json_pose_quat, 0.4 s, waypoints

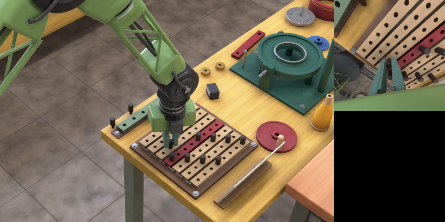R 806 -149 35, 1 0 -100, 87 -50 1, 13. Camera 75 -783 1134, 53 47 -71, 69 -72 4
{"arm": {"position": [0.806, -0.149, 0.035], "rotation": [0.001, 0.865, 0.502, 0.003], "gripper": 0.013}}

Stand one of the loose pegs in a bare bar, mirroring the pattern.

{"arm": {"position": [0.806, -0.149, 0.028], "rotation": [0.000, 0.865, 0.501, 0.001], "gripper": 0.000}}
